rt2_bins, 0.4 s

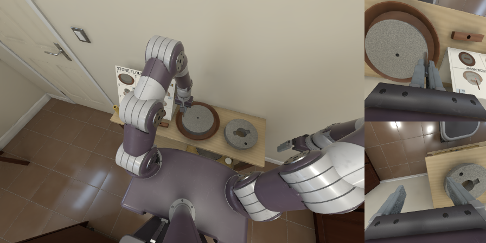R 323 -433 225, 0 0 -100, 0 100 0, 94. L 437 145 164, -1 1 -100, 0 100 1, 11. Base. Head 17 62. Camera 4 18 865, 44 14 -88, 30 -95 0

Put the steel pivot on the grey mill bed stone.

0 128 128 128 128 128 128 0 149 66 127 128 128 128 255 128 128 128 128 128
